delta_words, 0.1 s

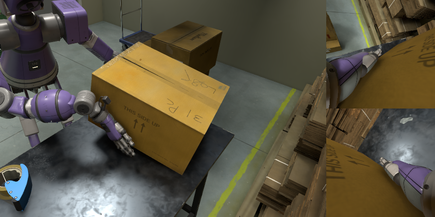R -66 699 765, 74 39 56, 14 72 -68, 26, tips 55 104 74, 27 142 99, 4 148 107, -17 139 103. L 32 699 969, 2 38 -92, -64 -70 -30, 27, tips 55 -104 74, 27 -144 97, 4 -148 107, -17 -140 102. Camera 788, 4 61 79, 100 -7 0

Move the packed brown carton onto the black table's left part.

R right 12 up 5 away 16 tipnear 5 cw 3t500500500i501502498m500500500r500501499 L left 2 up 3 near 14 tipaway 4 ccw 3 tipright 3 close 1t501500500i500500500r500500500
